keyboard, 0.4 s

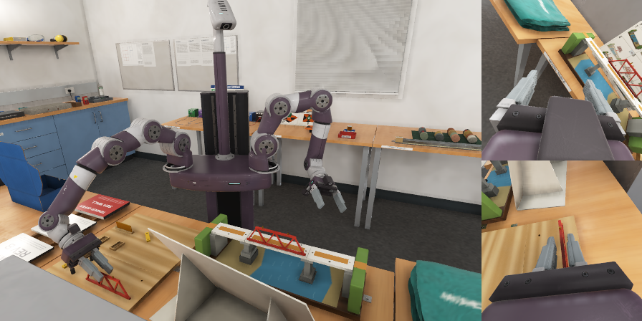R -422 589 683, 74 56 -37, -45 0 -89, 24. L 321 543 952, 12 41 -90, -89 -35 -28, 94. Base. Camera 651, -1 35 94, 100 3 0

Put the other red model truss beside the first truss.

R> f1 x9
